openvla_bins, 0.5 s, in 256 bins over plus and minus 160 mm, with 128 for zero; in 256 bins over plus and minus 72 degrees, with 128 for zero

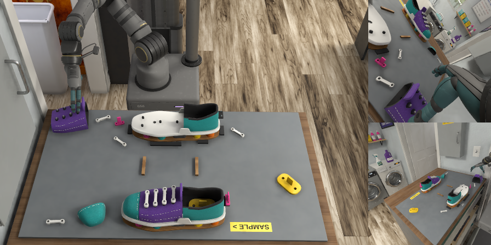R -352 -82 1417, -12 67 73, 12 74 -66, 81, tips 12 -20 98, 18 99 98, 3 99 100. Base. Camera 1997, 1 -67 -75

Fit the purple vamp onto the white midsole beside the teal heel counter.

112 131 132 128 128 127 255 128 128 128 128 128 128 128 128 128 128 128 128
